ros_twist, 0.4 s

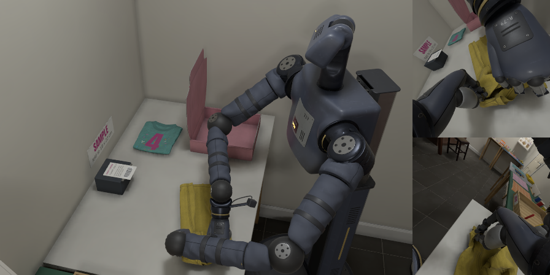R 408 189 50, -9 4 -99, 37 93 0, 0, tips 15 37 124, 22 50 126, 9 51 126, -12 47 121, -28 49 109. L 527 158 51, -11 2 -99, 6 100 1, 0, tips 12 -46 123, 22 -48 125, 1 -52 125, -13 -47 121, -28 -49 109. Base. Camera 639 1026 1264, -15 -76 -63, -98 20 0

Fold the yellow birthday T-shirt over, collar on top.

right_twist: {linear: {x: -0.005, y: -0.040, z: 0.081}, angular: {x: 0.08, y: -0.01, z: -0.09}}
right_gripper: {position: 0.000}
right_thumb: {thumb_x: 0.000, thumb_y: 0.000, thumb_z: 0.000}
right_index: {index_x: 0.000, index_y: 0.000, index_z: 0.000}
right_middle: {middle_x: 0.000, middle_y: 0.000, middle_z: 0.000}
right_ring: {ring_x: 0.000, ring_y: 0.000, ring_z: 0.000}
right_little: {little_x: 0.000, little_y: 0.000, little_z: 0.000}
left_twist: {linear: {x: -0.003, y: -0.041, z: 0.079}, angular: {x: 0.09, y: 0.03, z: 0.11}}
left_gripper: {position: 0.000}
left_thumb: {thumb_x: 0.000, thumb_y: 0.003, thumb_z: 0.003}
left_index: {index_x: 0.000, index_y: 0.000, index_z: 0.000}
left_middle: {middle_x: 0.000, middle_y: 0.000, middle_z: 0.000}
left_ring: {ring_x: 0.000, ring_y: 0.000, ring_z: 0.000}
left_little: {little_x: 0.000, little_y: 0.000, little_z: 0.000}
cmd_vel: {linear: {x: 0.000, y: 0.000}, angular: {z: 0.000}}
